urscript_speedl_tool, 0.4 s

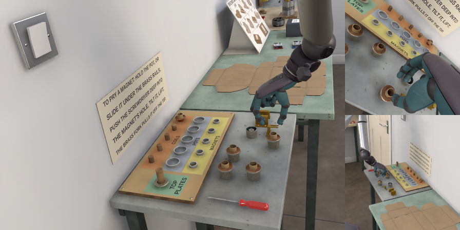R 205 476 845, 0 100 0, -93 0 36, 32, tips 15 24 125, 24 71 125, 6 70 125, -10 40 66, -21 39 60. Base. Camera 554, -7 44 89, 99 15 0

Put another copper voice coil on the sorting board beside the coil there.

speedl(in_tool([-0.001, 0.000, 0.000, 0.00, 0.00, 0.00]), a=5)
rq_move(172)
set_thumb([0.000, 0.000, 0.000])
set_index([0.000, 0.000, 0.000])
set_middle([0.000, 0.000, 0.000])
set_ring([0.000, 0.000, 0.000])
set_little([0.000, 0.000, 0.000])
set_base([0.000, 0.000, 0.000])
